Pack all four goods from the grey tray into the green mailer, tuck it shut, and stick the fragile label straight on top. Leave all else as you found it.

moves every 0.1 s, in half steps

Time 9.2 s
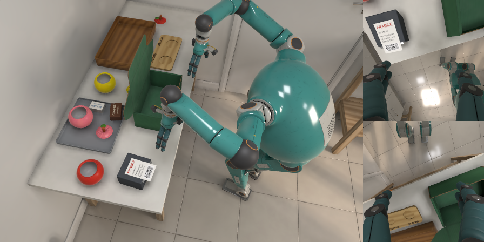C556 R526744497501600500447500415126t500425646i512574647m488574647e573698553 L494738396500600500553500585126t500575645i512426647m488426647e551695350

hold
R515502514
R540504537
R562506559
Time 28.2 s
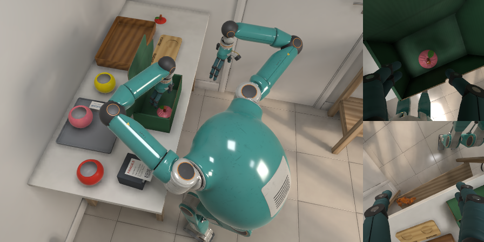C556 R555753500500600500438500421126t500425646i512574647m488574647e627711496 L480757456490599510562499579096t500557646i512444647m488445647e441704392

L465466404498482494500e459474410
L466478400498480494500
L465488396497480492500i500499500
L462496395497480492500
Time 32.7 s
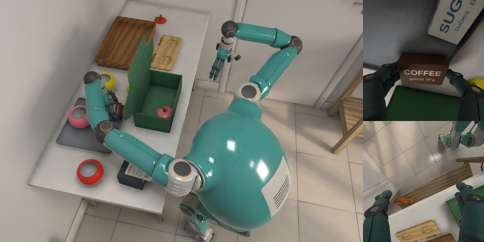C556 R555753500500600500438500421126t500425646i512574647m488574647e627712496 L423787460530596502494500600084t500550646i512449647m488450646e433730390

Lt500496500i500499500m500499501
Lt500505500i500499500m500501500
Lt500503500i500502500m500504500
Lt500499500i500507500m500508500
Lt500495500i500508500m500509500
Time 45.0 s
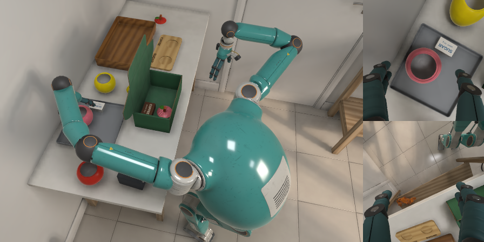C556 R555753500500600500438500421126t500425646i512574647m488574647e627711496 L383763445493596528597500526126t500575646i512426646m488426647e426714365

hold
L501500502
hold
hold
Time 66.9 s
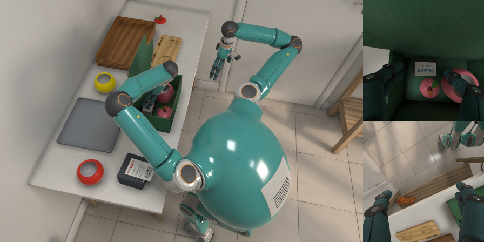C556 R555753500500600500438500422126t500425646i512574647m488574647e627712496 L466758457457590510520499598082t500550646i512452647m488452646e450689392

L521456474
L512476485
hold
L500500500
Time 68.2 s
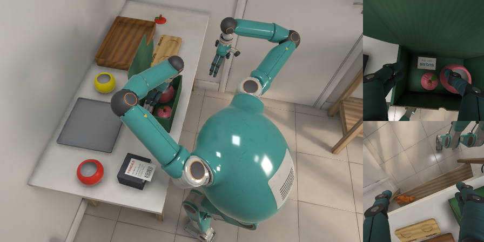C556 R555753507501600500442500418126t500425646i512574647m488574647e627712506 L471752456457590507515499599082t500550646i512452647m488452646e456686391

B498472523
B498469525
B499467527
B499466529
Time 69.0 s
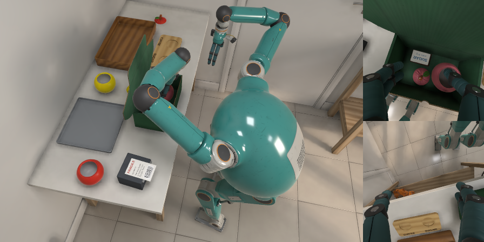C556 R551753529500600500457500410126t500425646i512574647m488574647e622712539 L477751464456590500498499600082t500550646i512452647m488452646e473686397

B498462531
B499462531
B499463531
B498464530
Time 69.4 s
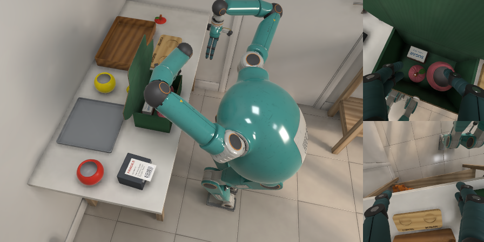C556 R547753540501600500466500406126t500425646i512574647m488574647e617712557 L480752469456590495488499599082t500550646i512452647m488452646e482686401

B498467528
B498469526
B499471524
B499473522
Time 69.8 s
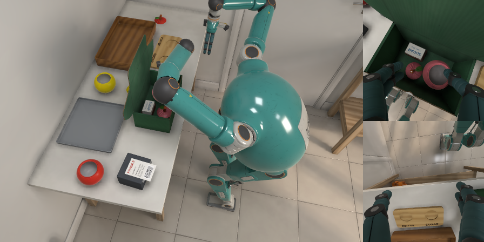C556 R543753549500600500473500404126t500425646i512574647m488574647e612712572 L482751473457590492481499598082t500550646i512452647m488452646e489686406

B499477519
B499481516
B499485513
B499488510
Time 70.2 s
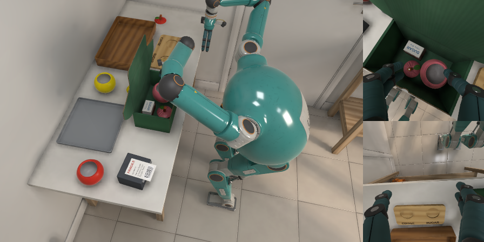C556 R541753554500600500478500402126t500425646i512574647m488574647e608712581 L482752475457590490476499597082t500550646i512452647m488452646e494686409

B499492506
hold
hold
hold
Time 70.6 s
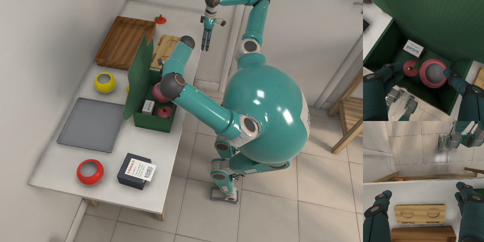C556 R540753555500600500478500402126t500425646i512574647m488574647e607712583 L483752475457590490476499597082t500550646i512452647m488452646e495686410

hold
hold
R477486493489508504500t500506500i500494500m500494500 L492488469511500496500t500501500i500498500m500498500
R453470484477516508500t500512500i500488500m500488500 L483474436525500494500
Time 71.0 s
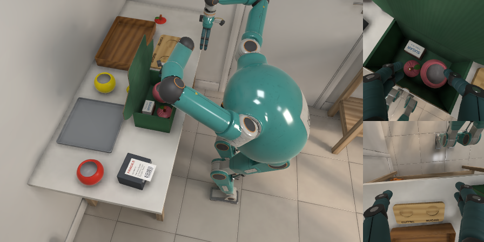C556 R537751554498600494475494403125t500428646i512570647m488570647e606711583 L482750471459591495476494597083t500551646i512451647m488451646e494685406

R438460479473520509500t500511500i500489500m500489500 L476466415533500491500
R438462479473522509500t500510499i500490499m500490499 L475466413534500488500
R439464483472522510500t500507500i500489500m500489500 L476466411534498488500e520526341
R439466483472522510500t500506500i500490500m500490500 L476468409534498488500e537532346
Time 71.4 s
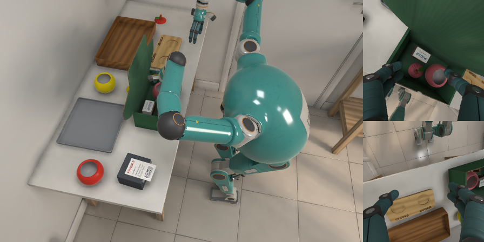C556 R525744550491597478462476411100t500440646i512558647m488558647e598711585 L477744455465592516474474593084t500551646i512450647m488450646e494689372

R440468480472522510500t500505500i500495500m500495500 L476468411534500488500e548540355
R440470478472520510500t500506500i500496500m500496500 L476470411534500488500
R440472480472520510500t500498500i500498500m500498500 L476470411534498488500
R443474481472522510500t500502501i500494500m500494500 L476472411534498488500
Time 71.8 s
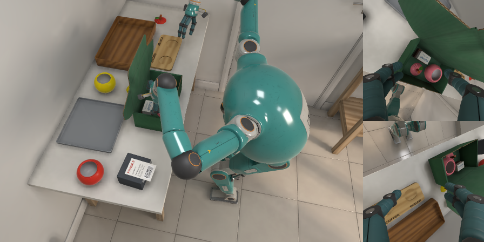C556 R510736545478588458450453427090t500444646i512551647m488551647e592710585 L472736435473587542470451582084t500551646i512450647m488450646e506699343

R447474482470522510500t500503500i500499500m500499500 L476474411534500488500
R449476481469520508500t500504500i500498500m500498500 L477476413533500487500
R450478483471520508500t500503499i500502500m500502500 L476478415533500487500
R451480485471520508500 L474480418534500488500
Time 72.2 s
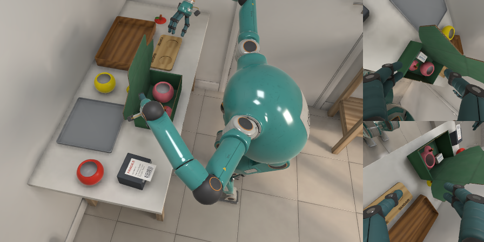C556 R498731541465576445444436448084t500448646i512549647m488549647e589710586 L467731416481575563465434567084t500551646i512450647m488450646e522708327

R456482488471518508500 L477484425530500490500
R462484487472516505500 L483486436526500489500
R477490493482510504500 L490492463515500495500
R491496499494504502500
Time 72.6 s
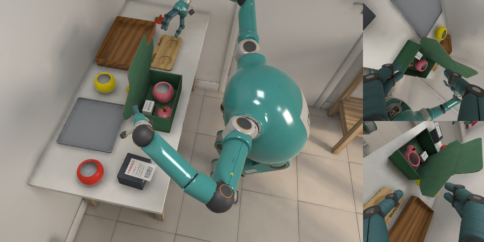C556 R491728539457565438442427464084t500449645i512550647m488550647e587710586 L464728406484565575462426556084t500551646i512450647m488450646e531711322

hold
hold
L500500500
hold
R501500497
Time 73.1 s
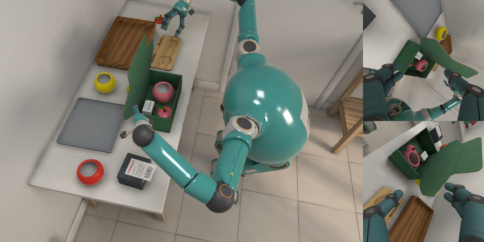C556 R491728539456565438442427464084t500449645i512550647m488550647e587710586 L464728406484565574462427556084t500551646i512450647m488450646e531711322

hold
hold
hold
R471488484494492496500 L483486525504510492500
R443474469487484492500 L462470549508518485500
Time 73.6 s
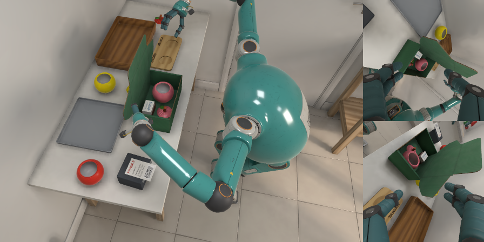C556 R490727537458564436442427464084t500449645i512550647m488550647e584710586 L463726408487564576462427556084t500551646i512450647m488450646e528710323

R418466458482478489500e377494487 L443462568511524482500e400474566
R412462452481478487500 L441458577513524481500
R416466444485484488500 L447464581509518482500
R425480441492492490500 L458480582503508484500
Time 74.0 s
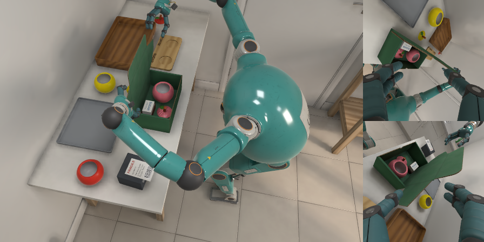C556 R472719527474558423441428465084t500449645i512550647m488550647e557709581 L452718423509559580461428557084t500551646i512450647m488450646e507705339

R445490432496496495500 L479490583502502493500
R468496424498500501500 L500496580503500501500
R481500420500500506500e475492483 L514500580504500505500
R487502424499498511500e478494486 L519502576505502509500
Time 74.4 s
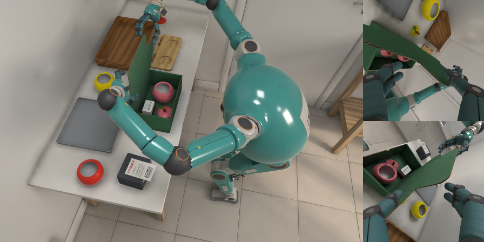C556 R463718511477558422441428464084t500449645i512550647m488550647e545708575 L450717441512558581460428557084t500551646i512450647m488450646e499704349

R495504447500494519500e495502497 L520504552508508518500
R504506469499490530500e512510511 L520506527511512528500
R514506487500488536500e523514520 L519506506513512533500
R519506494502486537500e528512520 L518506498513514533500
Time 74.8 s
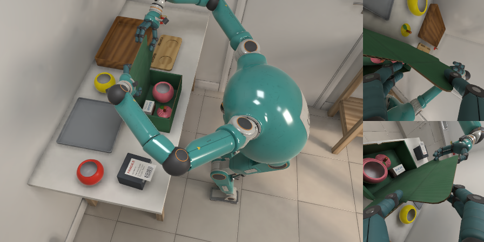C556 R463719503471553420459418461084t500449645i512550647m488550647e546710576 L454718449508553584478418553084t500551646i512450647m488450646e499705348

R522506497504486537500 L521508495513514533500
R524504496504486537500 L523510494512514534500
R524504496506486536500 L523508492510512535500
R522504497506488538500 L521510495508512535500e525504473
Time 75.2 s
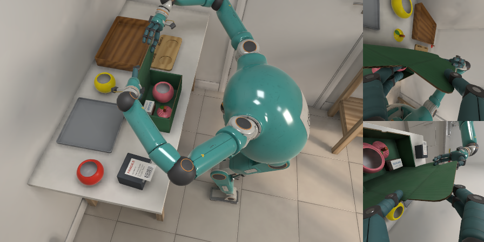C556 R468720502466547419486412455085t500449645i512551647m488550647e553713580 L459719448503547588505412547085t500552646i512450647m488450646e503708341

R520506497508488537500t500499500 L520512495507510533500i500499500
R518508498508488537500i500499500 L518514496507510533500
R516512499510488537500 L514518497508510535500
R514516497511488539500 L511520496505510534500i500498500
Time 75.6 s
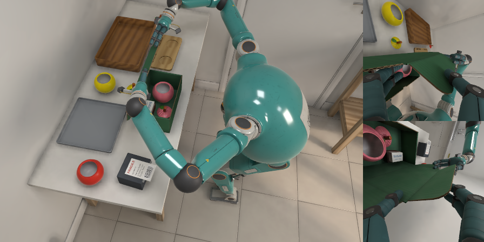C556 R473721501460543419513415448084t500450645i512551647m488550647e559714583 L463722447497543590530414542084t500552646i512451647m488450646e508710336

R512520498511488539500 L509524497505510532500i500497500
R510526499513488538500 L508528499505510532500
R506536498513490533500t500497500i500498499e519506506 L506538498506508530500i500496500
R502546499510492530500t500496500e516506505 L502546499505504526500i500495500
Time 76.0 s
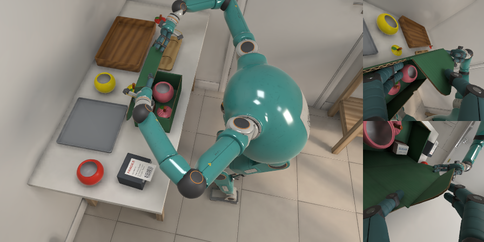C556 R475726501455539420539428443083t500451645i512551647m488550647e564716585 L465728446493539592551423537085t500553645i512451647m488450646e511713332

R494556502502500518500t500495501 L496552501506496511500t500498500
R489560504493508504500t500495500i500498500 L492554503507488496500
R487560504486516490500t500495500 L491554503507482483500t500497500i500499500
R486554503483520480500 L489546504504478475500t500496500i500501500
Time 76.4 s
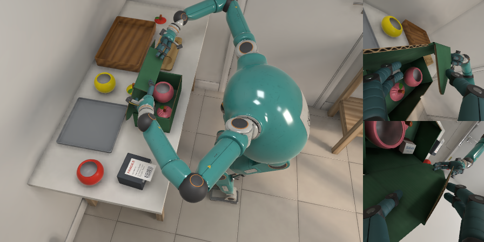C556 R474736501451535420542429443086t500448646i512552646m488550647e567719586 L463737447487535593551422537088t500554645i512447647m488450646e512716331

R488542502484520478500t500499500i500497501 L491538503502480474500i500502500
R492528501487516481500t500502500i500497501 L492528503501484477500
R496516499 L496518501499490485500t500495500
R498506501499502496500i500501500m500497500
